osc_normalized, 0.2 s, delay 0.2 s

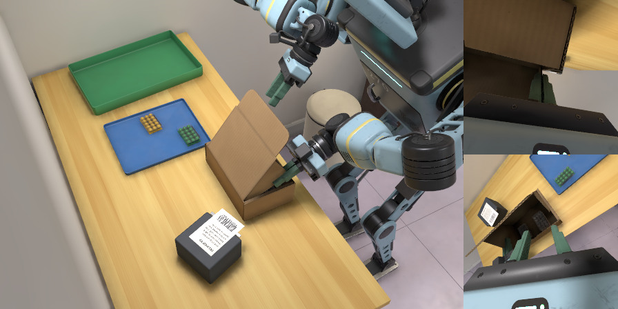R 465 -70 208, 61 -1 -80, -36 -89 -26, 42. L 549 107 101, 91 2 -41, -3 100 -2, 2. Base. Camera 993 749 1086, -29 -59 -75, -89 46 -1

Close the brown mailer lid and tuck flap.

[-0.001, 0.035, 0.099, 0.097, 0.109, -0.164, -0.01, 0.000, 0.000, 0.000, 0.000, 0.000, 0.000, 1.00, 0.000, 0.000, 0.000]
